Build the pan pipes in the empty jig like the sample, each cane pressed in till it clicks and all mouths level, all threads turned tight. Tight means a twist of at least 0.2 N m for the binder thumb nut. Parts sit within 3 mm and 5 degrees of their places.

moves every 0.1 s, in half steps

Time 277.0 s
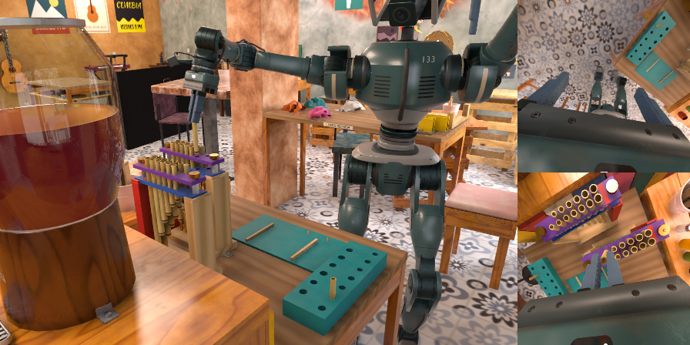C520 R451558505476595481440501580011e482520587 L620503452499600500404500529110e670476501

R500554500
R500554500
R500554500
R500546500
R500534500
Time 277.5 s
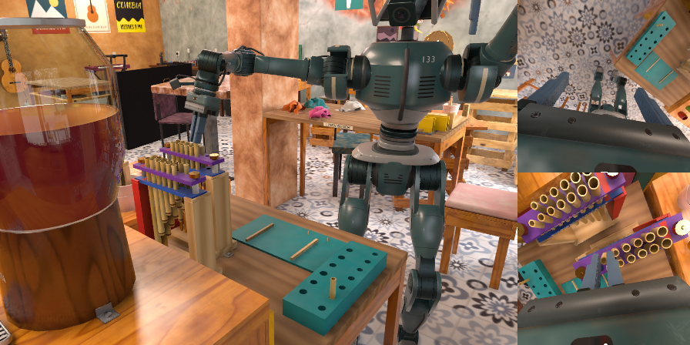C520 R451572505476595481440501580011e482524588 L620503452499600500404500529110e670476501

R501520502
hold
hold
hold
R500498500500500500517
hold
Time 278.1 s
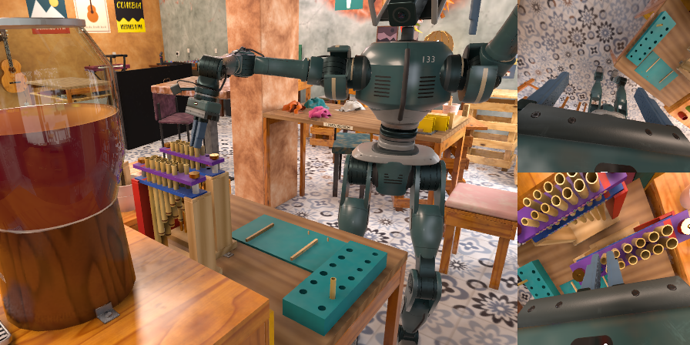C520 R451574505476595481440501580011e482525589 L620503452499600500404500529110e670476501

hold
hold
hold
hold
R499492498
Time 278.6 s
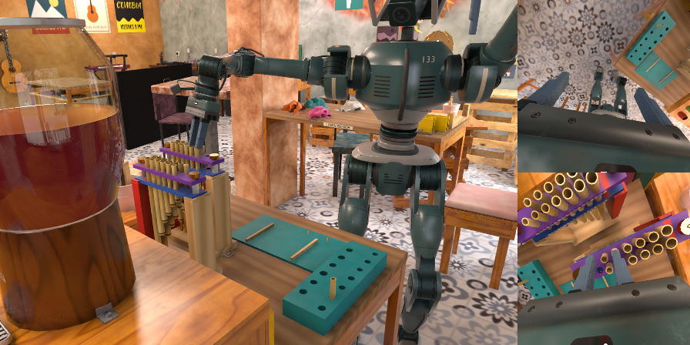C520 R451574505476595481440501580028e482525589 L620503452499600500404500529110e670476501

R499476498
R509466489500496500500e502482489
R524466468500492500500
R540484447498486501500
R557514428498482501500
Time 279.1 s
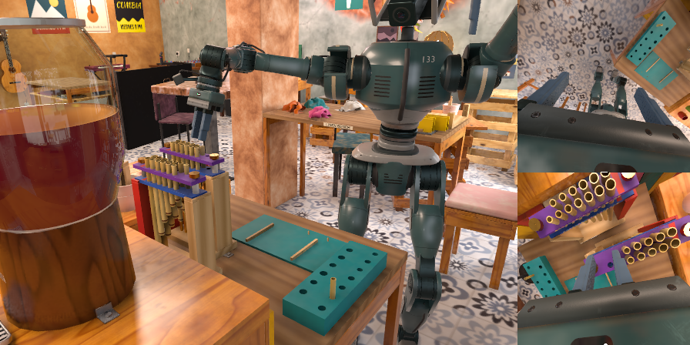C520 R456568499477595479436501577028e482521584 L620503452499600500404500529110e670476501

R564538420497480502500
R566548421497478502500
R566552424497478502500e511494436
R567554425498480501500e515492435
R567556428497480502500
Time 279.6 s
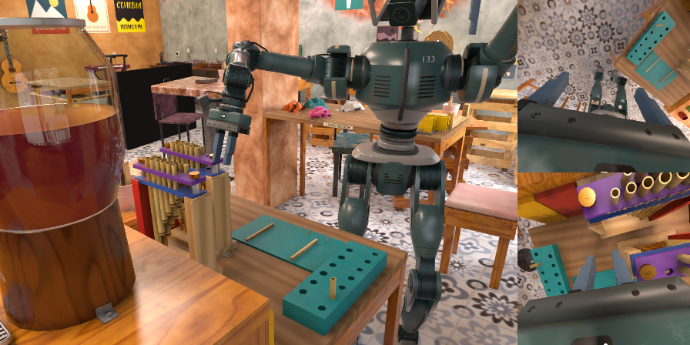C520 R474580479480594474423501563028e485519567 L620503452500600500404500529110e670476501

R569556428497480502500
R572554429497480502500
R573552431497480500500
R574554432497480500500
R576554434496480501500
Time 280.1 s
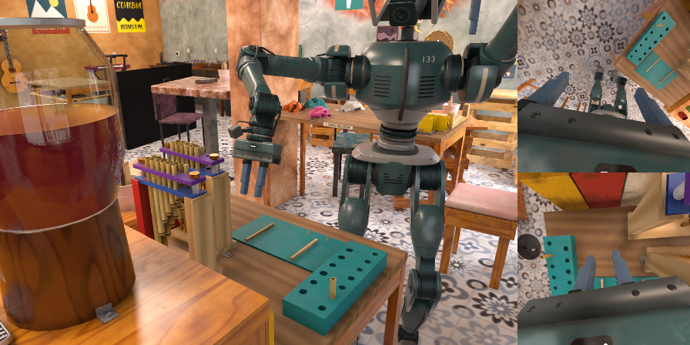C520 R491593462484594469413502550028e491523549 L620503452500600500404500529110e670476501

R577552435497480502500e540520432
R580552436497480502500e546522430
R579552439496482501500
R580554440497482500500
R583554441497480500500
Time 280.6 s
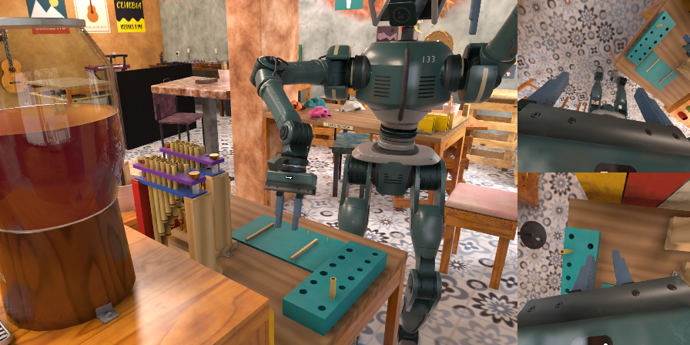C520 R514609444489593464405502533028e503530531 L620503452500600500404500529110e670476501

R584552442496480501500
R582554446496480501500
R579554449496482501500
R565552461498486501500
R540544477498492501500
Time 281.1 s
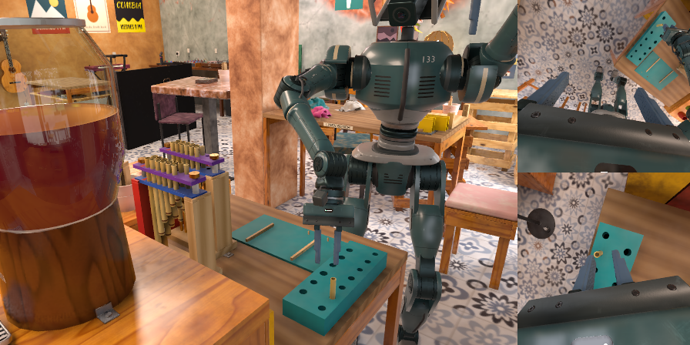C520 R535624430495592461401502517028e520543519 L620503452500600500404500529110e670476501

R517528490498496501500
R505512497
hold
hold
hold
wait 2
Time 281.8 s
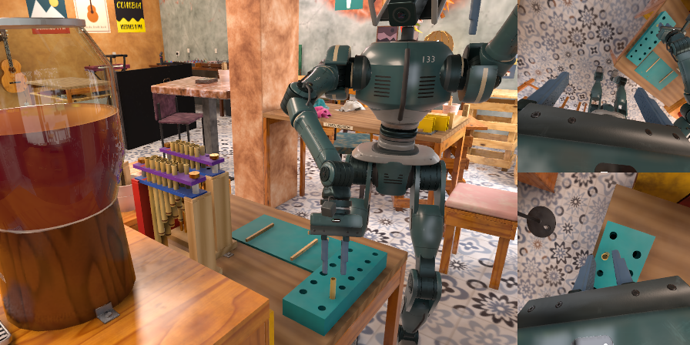C520 R537628429496592460401502515028e523546517 L620503452499600500404500529110e670476501

R498500501
hold
hold
hold
R500508500
R500518500
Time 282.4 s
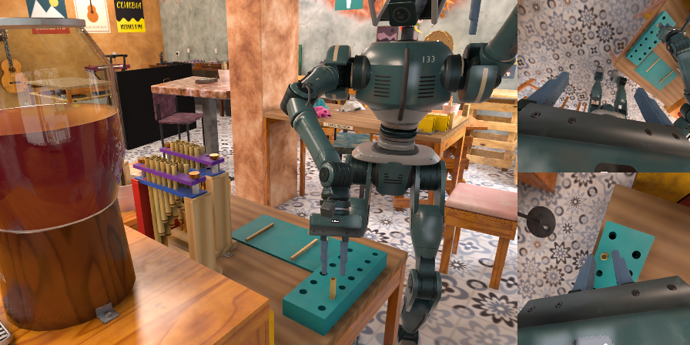C520 R537629429496592460401502515028e523546518 L620503452499600500404500529110e670476501

R500526500
R500524500
R500514500
hold
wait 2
R500500500500500500496
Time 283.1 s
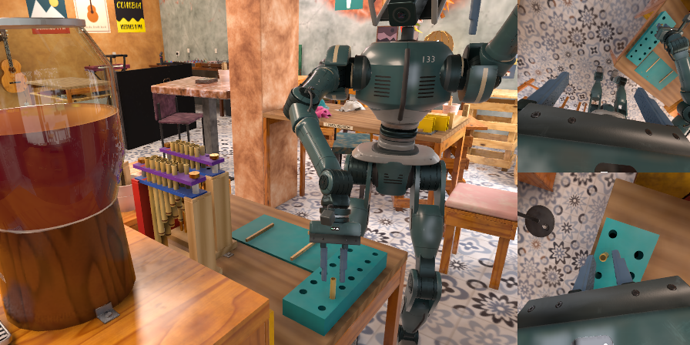C520 R537633429496592460401502515028e525550517 L620503452499600500404500529110e670476501

hold
R500500500500500500496
hold
R500500500500500500496
hold
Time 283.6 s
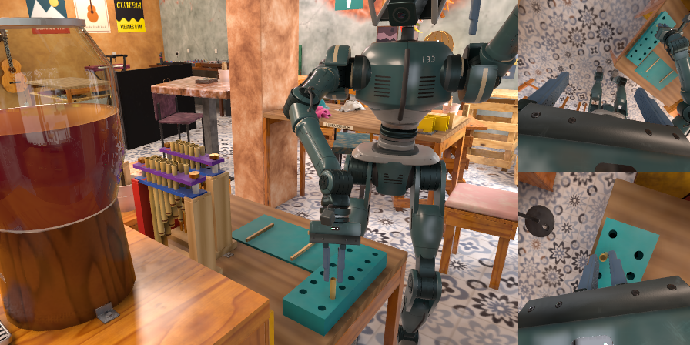C520 R537633429496592460401502515018e525550517 L620503452499600500404500529110e670476501

R500500500500500500496
hold
R500500500500500500496
hold
R500500500500500500497
hold
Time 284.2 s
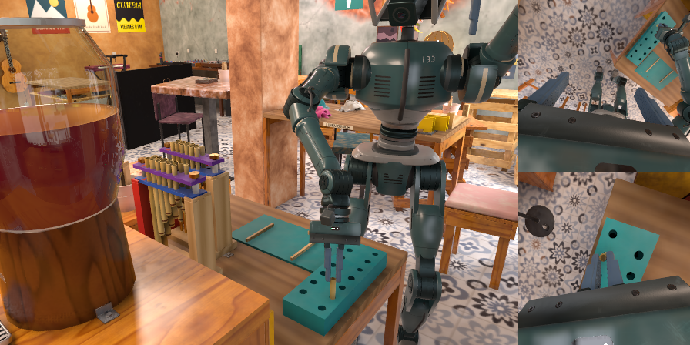C520 R537633429496592460401502515011e525550517 L620503452499600500404500529110e670476501

R500490500
R500476500
R497450500
R495422503
R484404509499504498500e460430516
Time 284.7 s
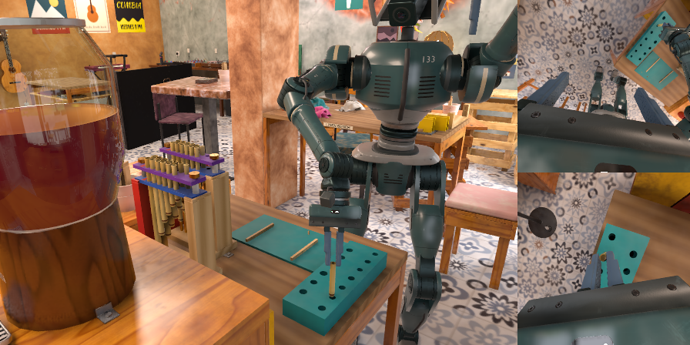C520 R536620429496591460401502515011e521543518 L620503452499600500404500529110e670476501

R467404523500508500500e453426526 Le499500498
R450412536502512499500e447432536
R436420545502514499500e442440546
R431428552502516499500e442448553
R429436556500516500500
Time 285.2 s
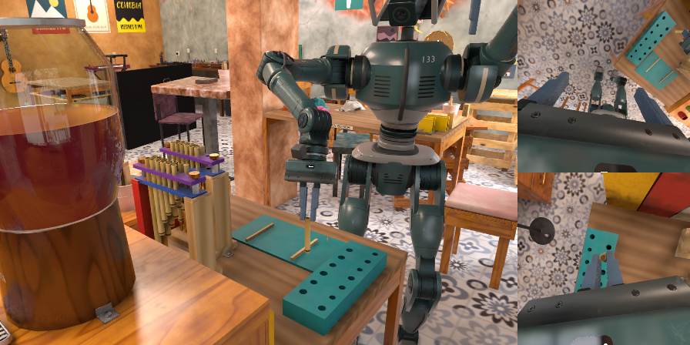C520 R521598440491591461404502527011e507525529 L620503452499600500404500529110e670476501

R426440558500518500500
R424444562500520500500
R425446563503520500500
R426446565503518500500
R429446566500518500500
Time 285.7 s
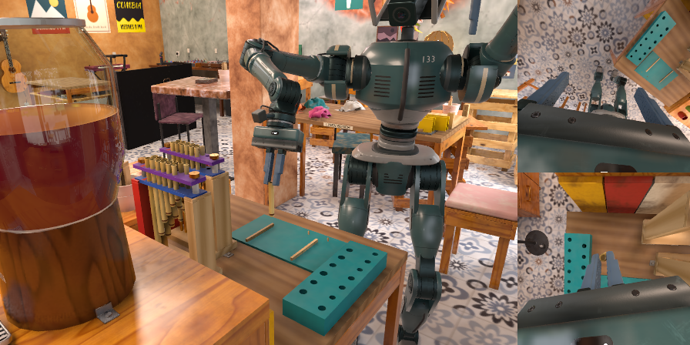C520 R502583457484592463409502542011e494517546 L620503452499600500404500529110e670476501

R429446570500520500500
R431446572500520500500
R431446572500520500500
R433446572502520499500e481490570
R436446572503520500500
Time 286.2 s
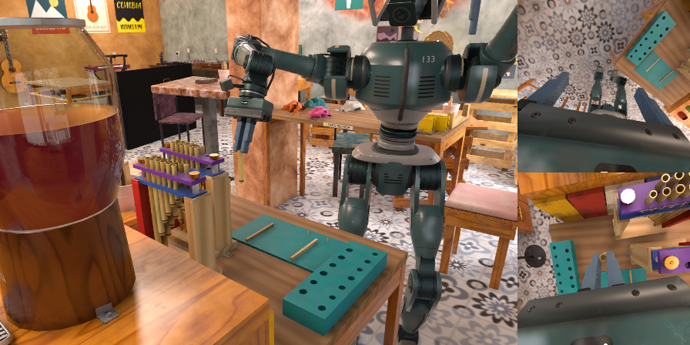C520 R483568476478591466419502558011e486515567 L620503452499600500404500529110e670476501

R437446574501520502500
R437446577500520500500
R440446577502520499500
R440444577502520499500
R444452577501520502500
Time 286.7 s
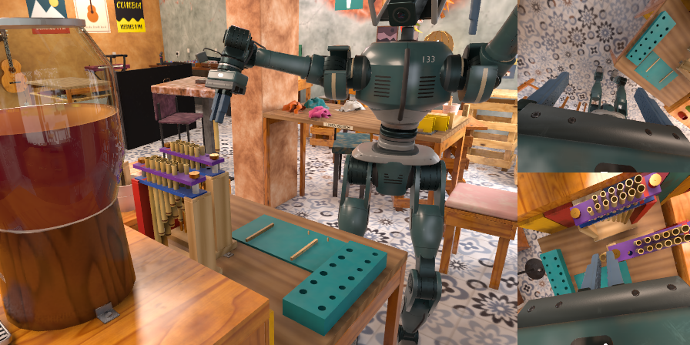C520 R467553496472592471430502572011e483517584 L620503452499600500404500529110e670477501

R447466574501518502500
R460488558500514500500
R476510535500510500500
R490520514
hold
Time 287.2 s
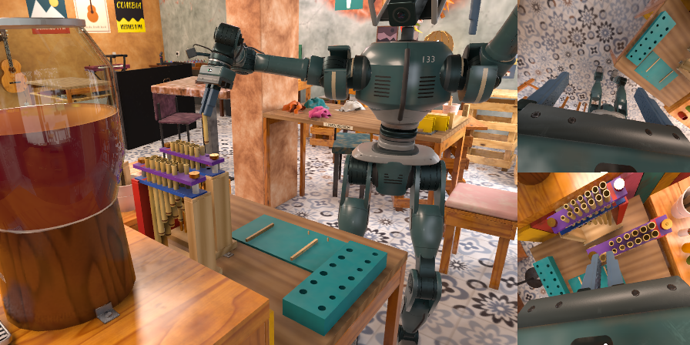C520 R459553507469591473437502578011e482523593 L620503452499600500404500529110e670477501

R500504500
hold
R500500500
R500506500
R501516502
R501530502
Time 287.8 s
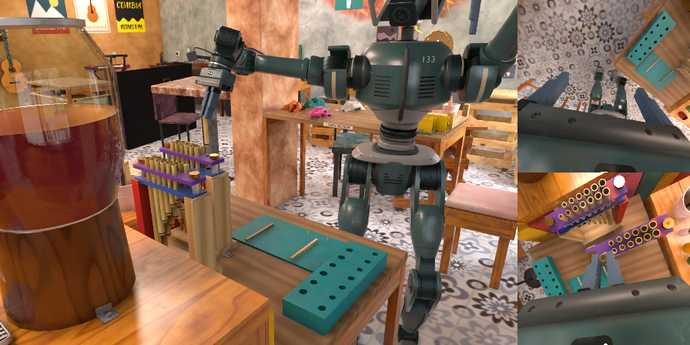C520 R460555507469591474437501578011e482524594 L620503452499600500404500529110e670477501

R500542500
R500548500
R500550500
R500550500
R500550500
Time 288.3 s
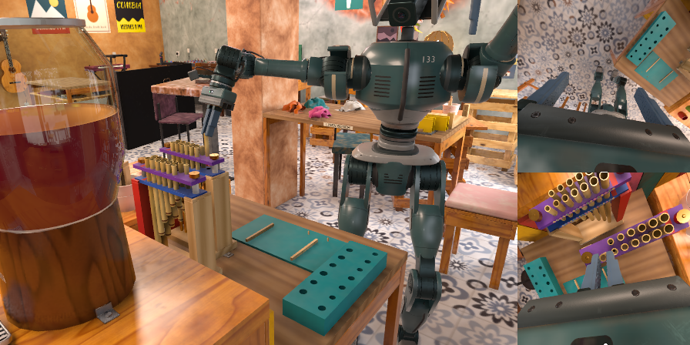C520 R459568507469591474438501578011e482527595 L620503452499600500404500529110e670477501

R500544500
R500534500
R500522500
R500510500
hold
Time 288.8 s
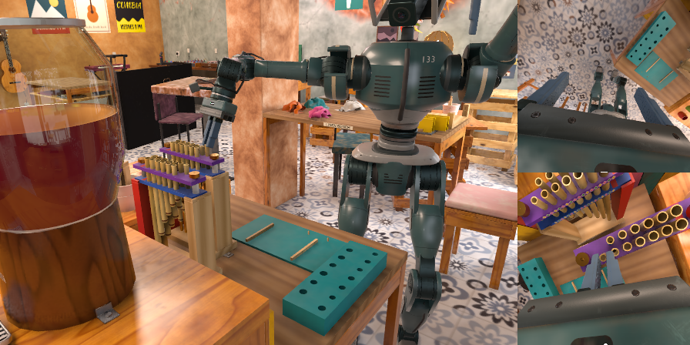C520 R459575507469591474438501578011e482529596 L620503452499600500404500529110e670477501

hold
R500500500500500497511
hold
R500500500500500500500
hold
R500498500
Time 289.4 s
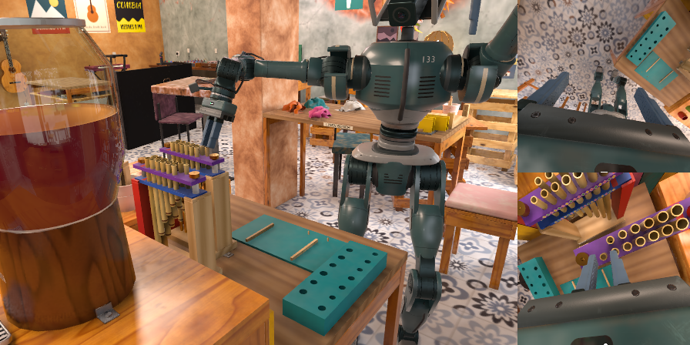C520 R459575507470592474438502578022e482529596 L620503452499600500404500529110e670477501

R500490500502498499500
R500484500504498495500
R499486498509494489500
R502492499516488484500
R502494499521484478500
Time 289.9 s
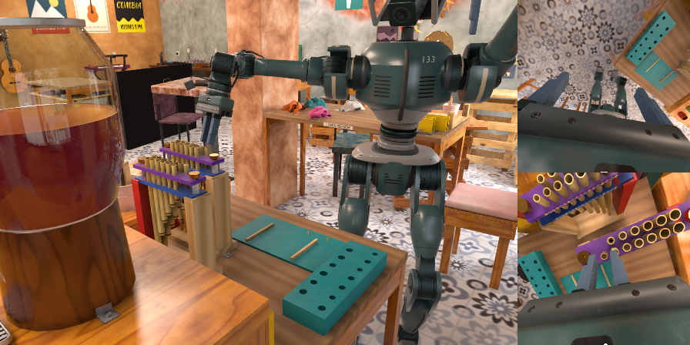C520 R459572507476594477435502576022e482527593 L620503452499600500404500529110e670476501

R500496500524484475500
R497498500524484475500
R499500498524486478500
R500498500517488486500
R500498500511492492500
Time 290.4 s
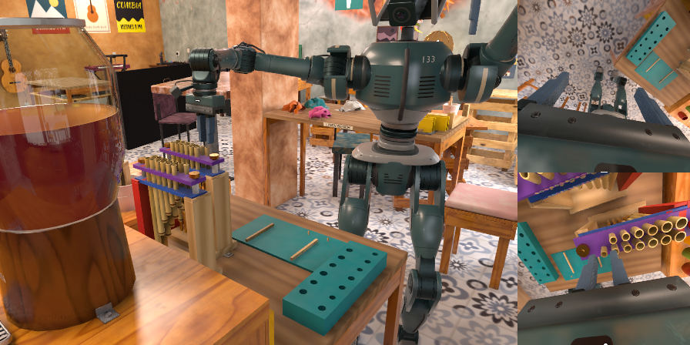C520 R459571506499600497424501565022e482521580 L620503452500600500404500529110e670476501

R500498500507496495500
hold
hold
hold
R500506500500500500496
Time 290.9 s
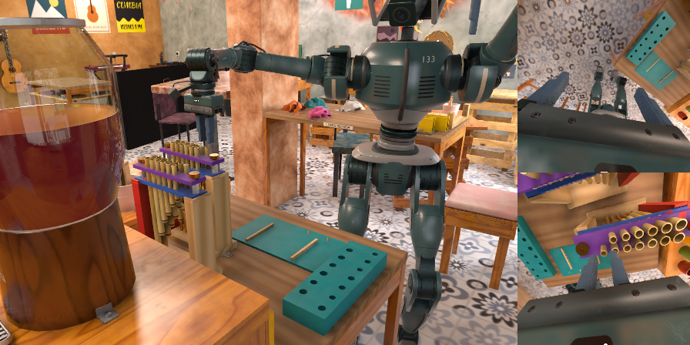C520 R459571506501600500423501564022e483520578 L620503452499600500404500529110e670476501

R500512500
R500514500500500500496
R500512500498502501496e500498503
R501514502498502501496e498498501
R500516500500500500496
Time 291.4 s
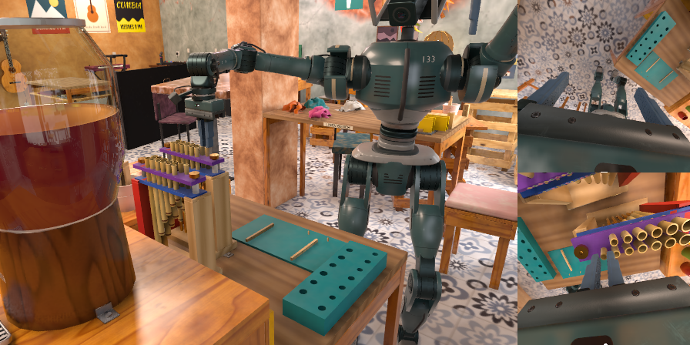C520 R460575506501600499424501565010e483520578 L620503452499600500404500529110e670476501

R498526501500498500497
R498534501500500500497
R498546501
R498552501503500498497
R498552501
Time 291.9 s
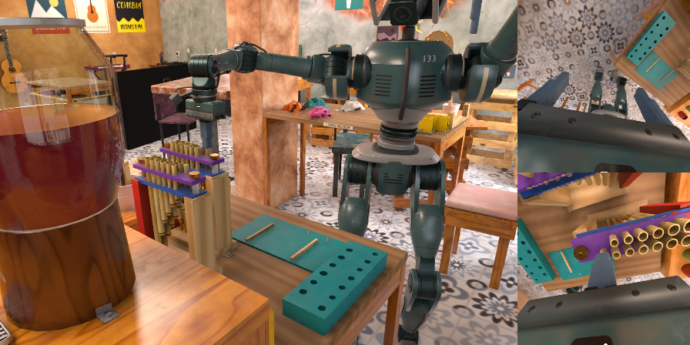C520 R460575506499600498424501564000e482521578 L621503453499600499404499529110e670476501

R500548503
R500528503
R498508501
R498498501
R496492501
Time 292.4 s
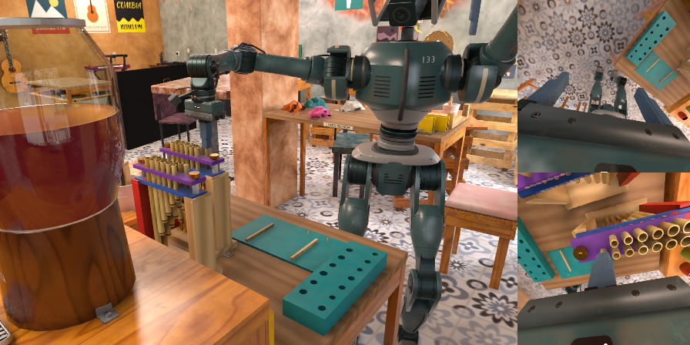C520 R459575506501600500423501564000e483521578 L620503452500600500404500529110e670477501

R472490498
R450494496
R460506496
R483514497
R499524498
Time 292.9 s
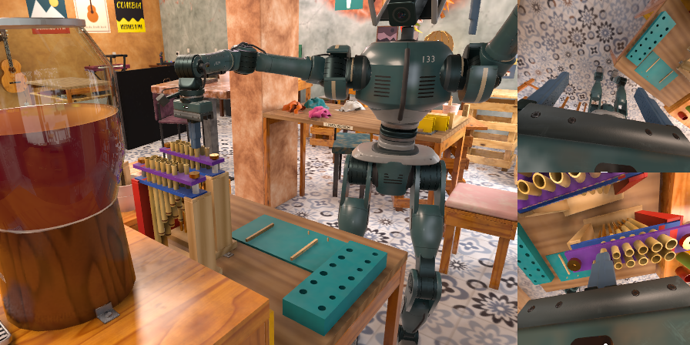C520 R452575506501600499423501564000e483521574 L620503452499600500404500529110e670476501

R501534502
R498546504
R498552504
R497552502
R497546502
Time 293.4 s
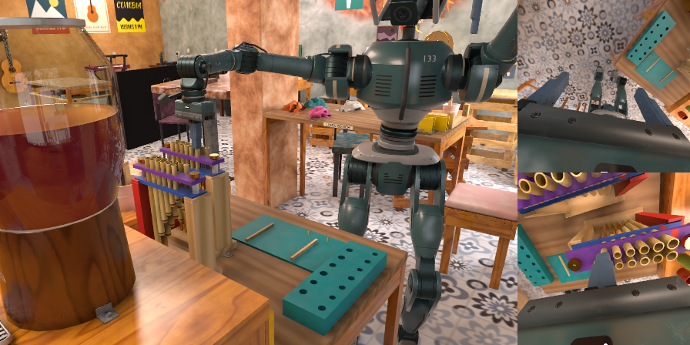C520 R452576505500600498423501564000e483521574 L621503453499600499404499529110e670476501

R498528504
R498508504e501494502
R497498502
R501492504
R514490517
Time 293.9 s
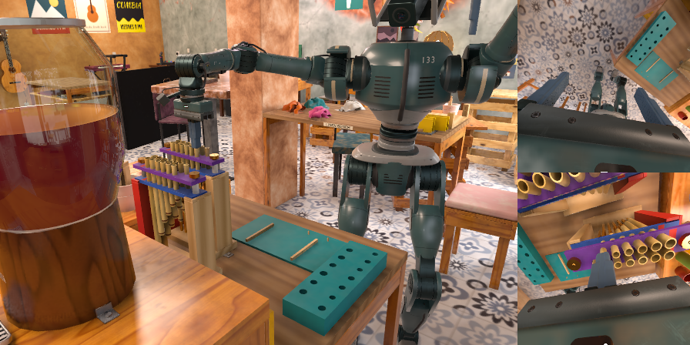C520 R452575506501600499423501564000e483520574 L620503452500600500404500529110e670477501

R524494527
R518504522
R506514508
R501526502
R500534500
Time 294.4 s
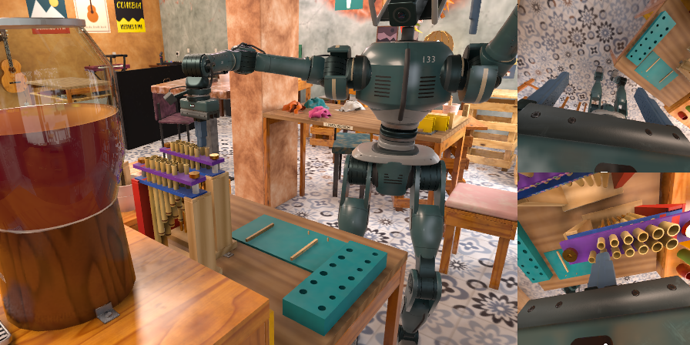C520 R456575510500600498423501564000e482522580 L620503452499600500404499529110e670477501

R500546503
R498552501
R497552502
R497548502
R497528502
R497508502
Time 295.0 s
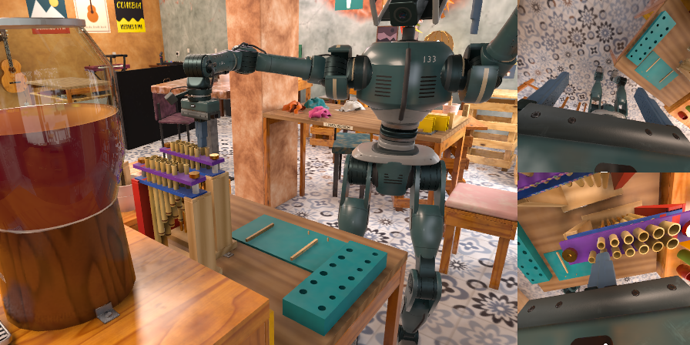C520 R456575510500600498423501564000e482522580 L621503453499600499404499529110e670477501

R498498501
R497492502
R487490512
R473494521
R477506519
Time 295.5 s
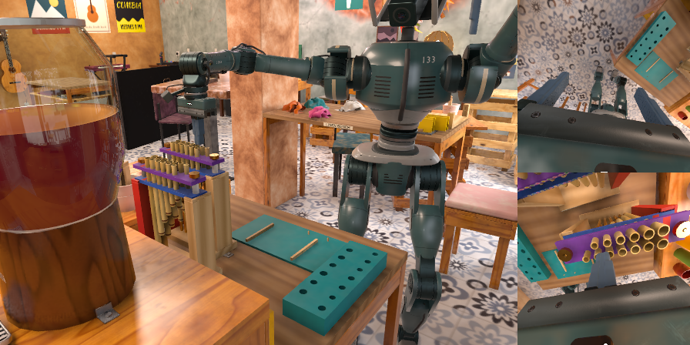C520 R453574512501600499423501564000e482522581 L620503452499600500404500529110e670477501

R491514509
R498526501
R500534500
R498546501
R498552501
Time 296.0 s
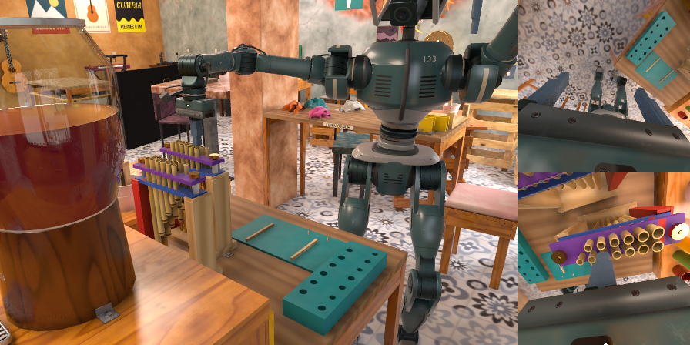C520 R452575513500600498423501564000e482523582 L621503453499600499404499529110e670476501

R497552502
R497548502
R497528502
R497508502e501494502
R498498501
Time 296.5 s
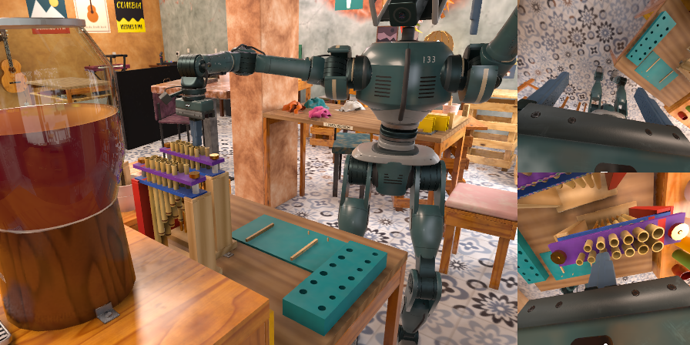C520 R451575513500600499423501564000e482523582 L620503452499600500404500529110e670477501

R498492497499500498500
R488490484
R477494472
R481506477
R493514490
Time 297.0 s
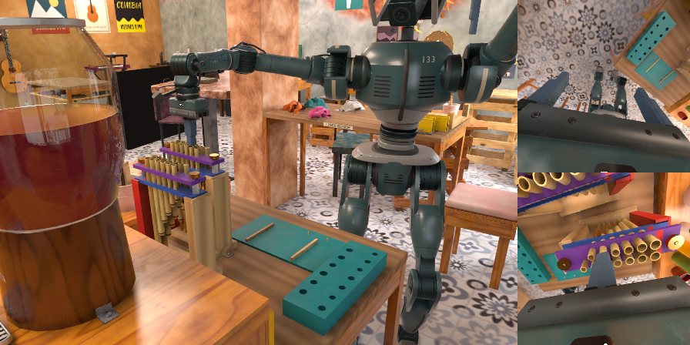C520 R448575509501600499423502564000e483521576 L620503452500600500404500529110e670476501

R500524500
R501534502
R500546503
R497552502
R497552502
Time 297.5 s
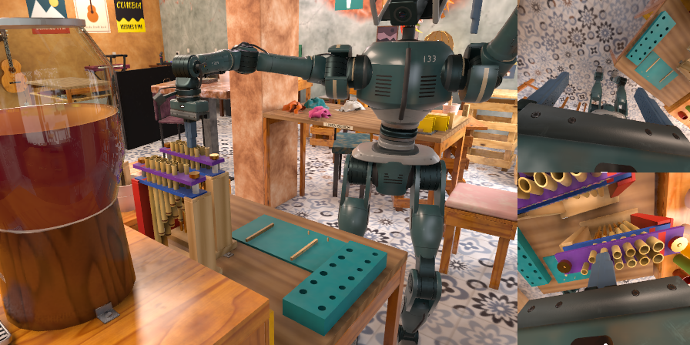C520 R448576509500600497423502564000e483521576 L621503453499600499404499529110e670476501

R495546503
R495528503
R497508502
R497498502
R498492501
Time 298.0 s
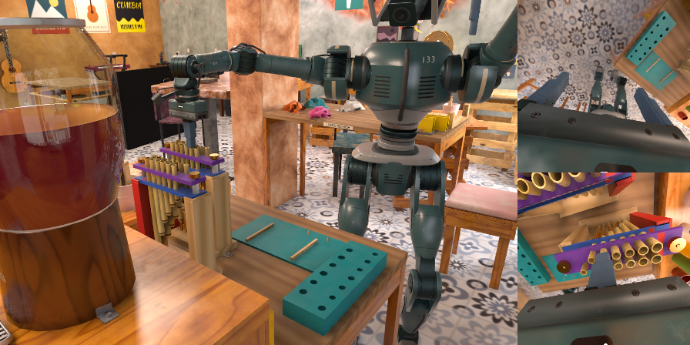C520 R448575509501600499423501564000e483521576 L620503452500600500404500529110e670477501

R501490502
hold
hold
hold
hold
R485500513
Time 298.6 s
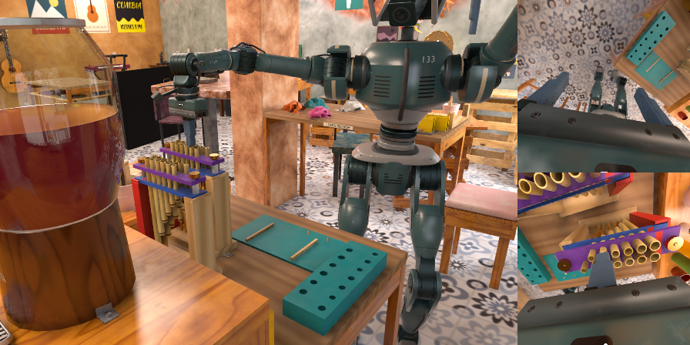C520 R448574509501600499423502564000e483521576 L620503452499600500404500529110e670476501

R473502524
R477506519
R490514507
R500524500
R502534499
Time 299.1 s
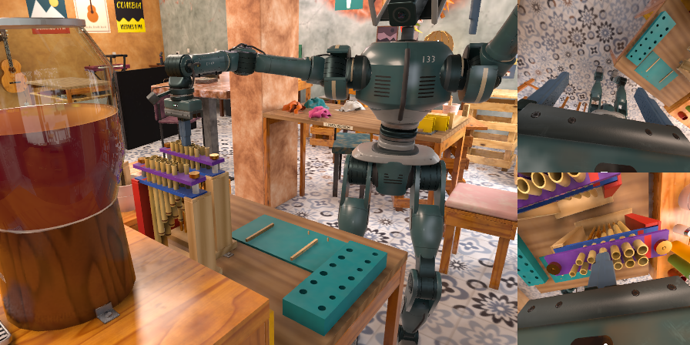C520 R444575512501600498423502564000e482522577 L620503452499600500404500529110e670476501

R498546501
R498552501
hold
R498548501
R498528501
